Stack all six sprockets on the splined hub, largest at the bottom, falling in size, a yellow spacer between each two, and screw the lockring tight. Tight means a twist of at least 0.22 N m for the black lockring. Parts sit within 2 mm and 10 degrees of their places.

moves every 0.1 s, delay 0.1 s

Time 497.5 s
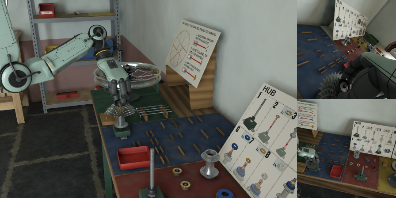C523 R472610515500600499554499416033t519529649i531581650m507581650r486552567e388575484

hold
hold
R499502499500500500500t503510498i499496499m500496499
R499502499500498500500t499500500i500499500m500499500
R500502499500496501500t499499500i500501500m500501500
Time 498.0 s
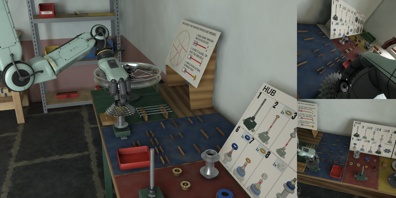C523 R472610515500600499553499415034t520528649i532581650m507581650r486552567e389575485

R500502499500491501500
R499502499501478501500t500500499i500502500m500501500
R499501499501466501500t500499500i500502500m500502500
R499501499501461500500t500497500i500504500m500504500
R499501500501461500500i500503500m500503500
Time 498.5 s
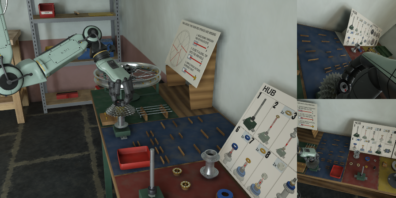C523 R472610515499600499581500442039t520525649i532584650m507583650r486552567e382575479

R500500500501464500500i500502500
R500500500501467499500t500501500i500501500m500502500
R500500500501469499500t500501500i500499500
R500500500501471500500
R500500500501472500500i500499500m500501501r500499502
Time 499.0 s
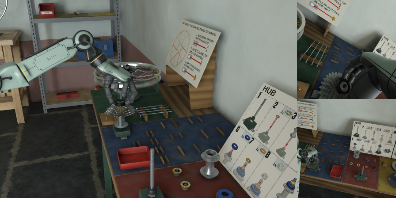C523 R472610515499600499600501502042t520525649i531586650m507586649r486552567e370575472

R500500500501478499500r500499503
R500500500501489499500i500501500
hold
R500500500
R500500500500500500500
hold
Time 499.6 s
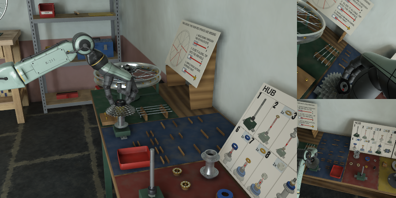C523 R472610515500600500596500528043t520525649i531586650m507586650r486551570e367574473

hold
R500501500t500504500i499497500m501497500r500497510
R500502500t500506500i499495500m501495500
Rm501495500
R499502500500501501500t499500500i500495500m500500499
R499502500500503501500t500504499i500498499m500499499
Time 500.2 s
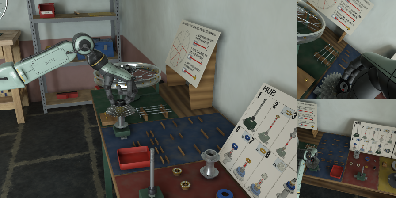C523 R472610515500600500596500528036t520528649i531583650m508583650r486548580e367574473

R500502500500506501500t501511498i499495499m500496499r500501497
R499502500500508500500t502519496i499492498m500491498r500500496
R499502499499510500500t502520495i499491498
R500502499499512501500t503520495i499490498m499491497r500500497
R500502500500511501500r500500497
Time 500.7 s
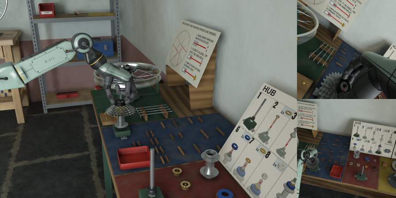C523 R472610515500600500599500514033t518530648i532582650m508582650r486548576e367574472

R500502499500507500500t505518496m499490497r500500497
Rt507519496r500501497
Rr500501497
R500502499499501501500
Rt508519496i497491498m500491497r500501497
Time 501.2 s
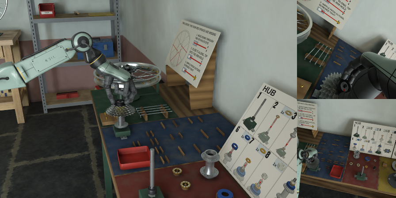C523 R472610515500600500600500506032t516530648i532581650m507582650r486549571e368574471

hold
hold
R500502499500505501500r500501498
R500502499500510501500
R500502498499511500500
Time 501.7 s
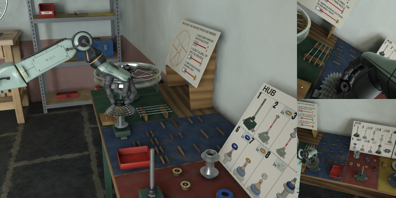C523 R472610516499600500600501502032t518530649i531581650m508582650r486551568e368574471

R500502498499511500500
Rt508520495r500501500
hold
hold
Rt504510498i499495499m500495499
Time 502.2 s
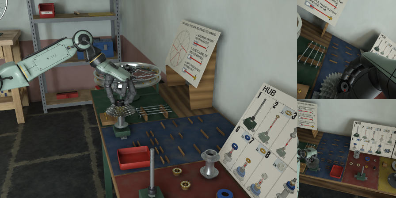C523 R472610516500600500600500492033t517530649i532581650m508582650r486552567e370575471

Rt499500500i500499500m500499500r500499500
R500502498500502501500t500499500i500501500m500501500
hold
Rt501500500i499502500m500501500
Rt501499500m500502500
Rt501495500i500506500m500506500
Rt502493500i499509500m500509500r500498506
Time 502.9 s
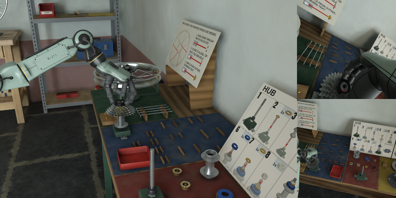C523 R472610515499600500600501490038t517527649i531583650m508584650r486551567e370575472

Rt502495500i499509500m500509500r500497507
Rt501499500i499505500m500507500r500497508
Ri500499500m500503500r500500507
Rm500497500
R500499500m500496500r500501503
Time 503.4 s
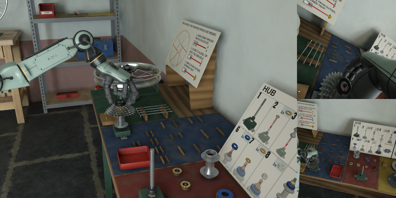C523 R472611515499600500599501490051t519522649i531591650m508594649r486548577e370575472

hold
R500498500m500498500
R500498500
R500495500
R500491500
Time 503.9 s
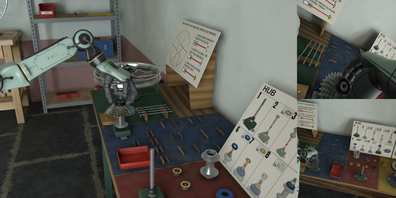C523 R472610515499600500599501490048t519522649i531590650m508590649r486549579e370575472

R500484500
R500477500
R500472500
R500470500
R500472500
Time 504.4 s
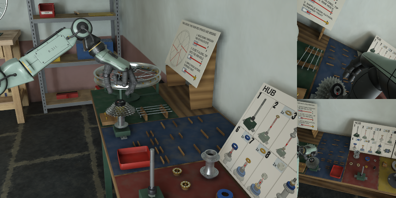C523 R472598515499600500599501490048t519522649i531590650m508589649r486549579e373575473

R501476500
R500484500
hold
R500499500
hold
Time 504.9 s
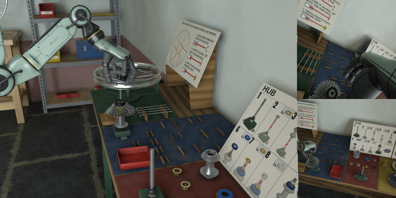C523 R472590515499600500599501490048t519522649i531590650m508589649r486549579e378575476

hold
hold
hold
hold
hold
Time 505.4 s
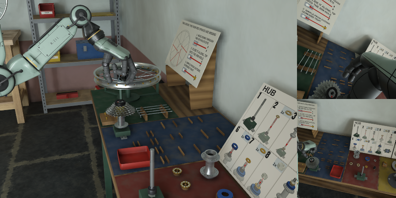C523 R472590515499600500599501490048t519522649i531590650m508589649r486549579e378575476

hold
hold
hold
hold
hold
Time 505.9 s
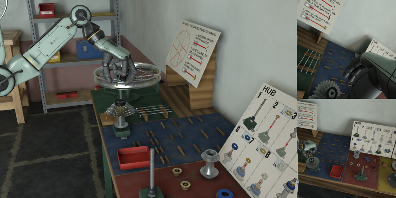C523 R472590515499600500599501490048t519522649i531590650m508589649r486549579e378575476

done
